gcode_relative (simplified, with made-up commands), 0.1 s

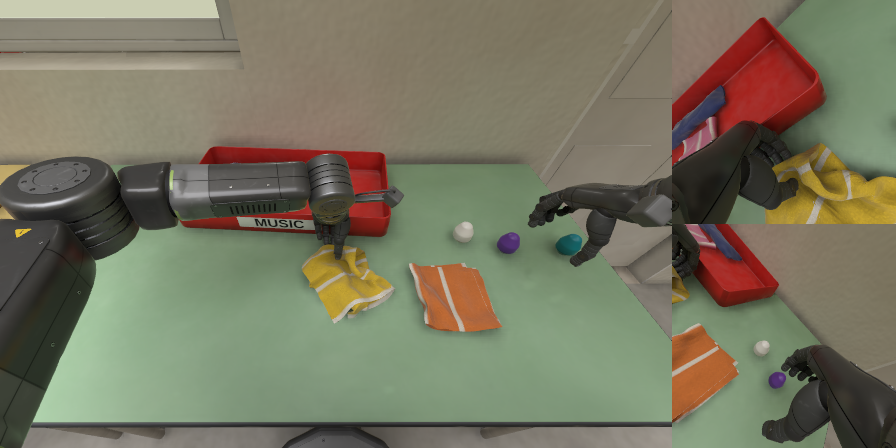R 440 -379 152, 0 0 -100, 97 26 0, 72, tips 15 3 125, 21 91 126, 4 90 125, -13 91 122, -27 89 109. L 507 -6 39, -26 1 -97, -97 2 26, 27, tips 15 -26 124, 21 -67 125, 4 -68 125, -12 -68 122, -27 -71 109. Base. Head 0 40. Camera 140 -1 514, 68 0 -74, 0 -100 0

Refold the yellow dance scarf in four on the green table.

T1 G91 G1 X0.0 Y0.0 Z0.0 A0.0 B0.0 C0.0 S72.9
T2 G91 G1 X0.5 Y-0.3 Z5.9 A0.0 B0.0 C0.0 S31.7
T2 M100 (thumb) -0.1 2.2 0.0
T2 M100 (index) 0.0 -1.2 0.0
T2 M100 (middle) 0.0 -1.6 0.0
T2 M100 (ring) 0.0 -1.6 0.0
T2 M100 (little) 0.0 -1.0 0.0
